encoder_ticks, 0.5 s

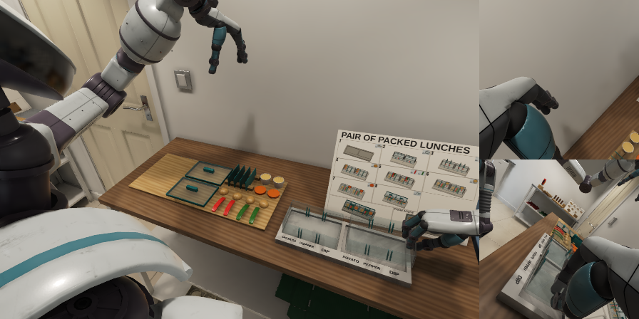R joints 86 53 -70 58 131 -92 -107, 736 -411 86, 1 31 -95, -27 92 30, 0, tips 21 48 153, 29 67 155, 6 68 155. L joints 101 45 -42 106 62 -108 43, 720 240 487, 0 0 -100, -100 0 0, 119, tips 22 14 152, 30 -130 154, 6 -130 154. Torso joints 501. Base. Camera 88 -388 716, 59 57 -57, 66 -75 -6
3027,2646,1250,2704,3543,1006,830,0,21,48,153,29,67,155,6,68,155,3196,2555,1564,3251,2751,824,2539,119,22,14,152,30,-130,154,6,-130,154,501,0,0,2048

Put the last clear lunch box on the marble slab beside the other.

3014,2632,1254,2693,3543,997,814,0,23,64,148,29,57,150,6,62,152,3196,2555,1565,3252,2751,823,2540,119,22,14,152,30,-130,154,6,-130,154,501,0,0,2048
